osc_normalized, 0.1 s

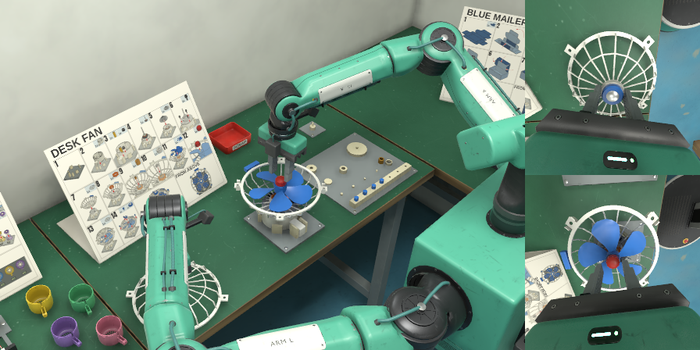R 586 52 166, 0 0 -100, -99 -11 -1, 36. L 556 406 77, 0 -1 -100, -96 29 0, 41. Base. Camera -219 899 1168, 54 -53 -65, -69 -72 1

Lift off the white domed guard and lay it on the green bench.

[-0.002, -0.001, -0.002, 0.000, 0.000, 0.000, 0.34, -0.001, 0.002, -0.025, 0.000, 0.000, 0.000, 0.43, 0.000, 0.000, 0.000]
